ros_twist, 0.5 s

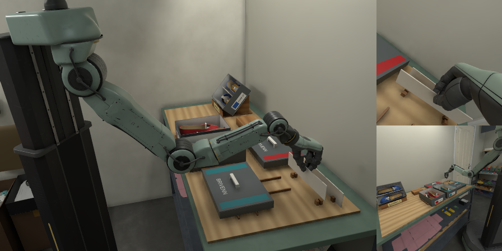R 702 398 116, 9 6 -99, 80 59 11, 0, tips 19 46 148, 30 64 150, 8 64 150, -14 52 68. Base. Camera 732 -659 767, -40 82 -41, 91 41 -7

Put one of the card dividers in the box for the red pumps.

twist: {linear: {x: -0.192, y: 0.103, z: 0.100}, angular: {x: -0.02, y: 0.00, z: 0.52}}
gripper: {position: 0.000}
thumb: {thumb_x: 0.000, thumb_y: 0.000, thumb_z: 0.000}
index: {index_x: 0.000, index_y: 0.000, index_z: 0.000}
middle: {middle_x: 0.000, middle_y: 0.000, middle_z: 0.000}
ring: {ring_x: 0.000, ring_y: 0.000, ring_z: 0.000}
cmd_vel: {linear: {x: 0.000, y: 0.000}, angular: {z: 0.000}}
